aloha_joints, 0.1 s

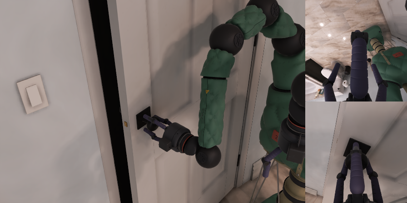R joints -6 44 46 67 -103 106 97, 561 -305 1020, 18 -98 -1, -55 -11 83, 52. L joints -8 13 12 100 -23 60 21, 492 179 1140, 0 0 -100, 0 -100 0, 102. Torso joints 295. Camera 1062 468 1790, -45 -67 -60, -81 58 -5
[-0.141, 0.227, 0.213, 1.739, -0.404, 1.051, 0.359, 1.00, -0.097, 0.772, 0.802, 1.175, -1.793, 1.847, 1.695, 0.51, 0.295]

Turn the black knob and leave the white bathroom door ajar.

[-0.141, 0.226, 0.213, 1.740, -0.404, 1.049, 0.359, 1.00, -0.211, 0.777, 0.823, 1.234, -1.740, 1.873, 1.564, 0.42, 0.295]
